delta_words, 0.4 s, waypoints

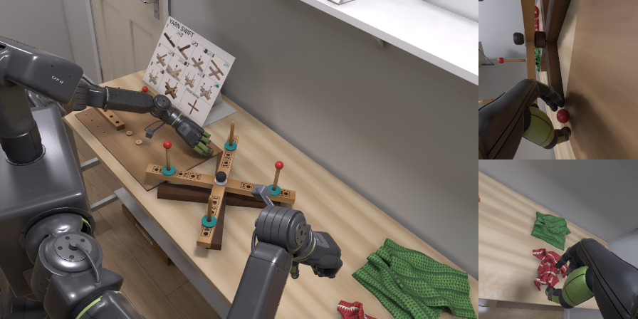R 201 704 458, -1 100 0, 91 1 42, 22, tips 15 21 124, 15 73 125, 7 44 74, -9 40 66, -21 39 59. L -29 995 1137, 66 69 28, -46 8 88, 36, tips 15 -21 124, 24 -72 126, 7 -72 125, -10 -40 66, -21 -39 59. Base. Camera 1023, 6 67 74, 100 -9 0

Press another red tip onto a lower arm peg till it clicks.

R right 0 tipaway 0 close 1t501500500i500500500m500500500r500500500l500500499 L right 1 down 2 close 9t500495500i500506500m500504500r500500500l500500500 B500500500
